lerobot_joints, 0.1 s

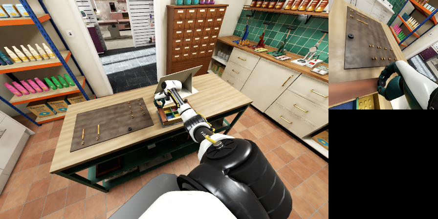R joints 33 33 69 54 -77 -43, 553 -429 89, 0 1 -100, 85 53 0, 18, tips 14 30 124, 24 63 125, 6 64 126, -10 42 57, -22 41 52. Torso joints 429. Base. Head -40 46. Camera 56 -57 693, 53 -45 -72, -64 -77 0
{"j1.pos": 32.7, "j2.pos": 33.1, "j3.pos": 68.6, "j4.pos": 53.8, "j5.pos": -76.9, "j6.pos": -43.3, "grip.pos": 19, "thumb_x.pos": 14.4, "thumb_y.pos": 29.7, "thumb_z.pos": 124.1, "index_x.pos": 23.6, "index_y.pos": 62.5, "index_z.pos": 125.2, "middle_x.pos": 5.6, "middle_y.pos": 63.7, "middle_z.pos": 125.8, "ring_x.pos": -10.2, "ring_y.pos": 41.6, "ring_z.pos": 56.8, "little_x.pos": -21.6, "little_y.pos": 41.1, "little_z.pos": 51.6, "t1.pos": 428.8, "forward.pos": 0.0, "left.pos": 0.0, "turn_left.pos": 0.0, "pan.pos": -40.0, "tilt.pos": 45.8}

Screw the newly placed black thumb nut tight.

{"j1.pos": 27.6, "j2.pos": 32.3, "j3.pos": 76.0, "j4.pos": 45.3, "j5.pos": -71.7, "j6.pos": -25.3, "grip.pos": 3, "thumb_x.pos": 16.5, "thumb_y.pos": 48.6, "thumb_z.pos": 118.1, "index_x.pos": 22.2, "index_y.pos": 54.0, "index_z.pos": 122.5, "middle_x.pos": 5.4, "middle_y.pos": 52.0, "middle_z.pos": 121.2, "ring_x.pos": -10.6, "ring_y.pos": 41.9, "ring_z.pos": 56.5, "little_x.pos": -21.6, "little_y.pos": 42.1, "little_z.pos": 50.6, "t1.pos": 428.8, "forward.pos": 0.0, "left.pos": 0.0, "turn_left.pos": 0.0, "pan.pos": -40.0, "tilt.pos": 45.7}
